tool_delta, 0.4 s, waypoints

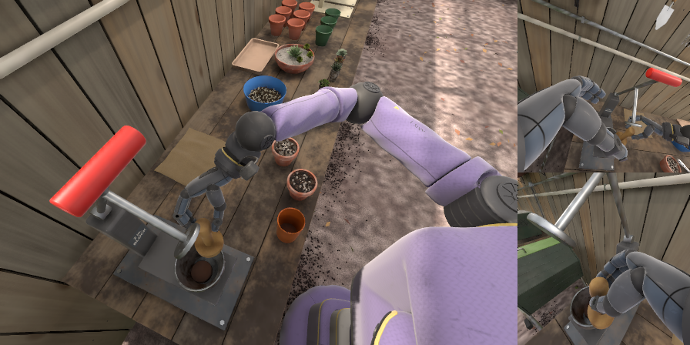R -101 432 161, -1 75 -66, -100 0 1, 26, tips 17 17 105, 26 59 106, 7 59 106. L -93 236 -50, 15 54 83, 99 -15 -8, 83, tips 17 11 104, 26 -92 107, 7 -92 107. Camera 741, 1 84 54, 100 -2 0

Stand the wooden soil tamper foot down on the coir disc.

R513520540500500500485t502515497i500489496m500494498 L500500500500500500500
